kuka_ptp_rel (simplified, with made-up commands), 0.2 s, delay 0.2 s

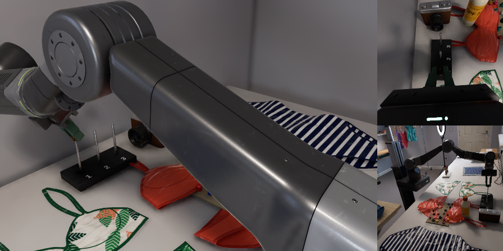R joints -14 77 26 -31 79 -84, 836 23 135, 12 -49 -87, -97 -25 0, 16. Torso joints 457. Base. Camera 77 274 526, 70 -55 -45, -62 -78 -1

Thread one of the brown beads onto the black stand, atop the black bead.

PTP_REL {A1 0.01, A2 1.73, A3 0.33, A4 -0.25, A5 -1.76, A6 1.08}
GRIP(0.2)
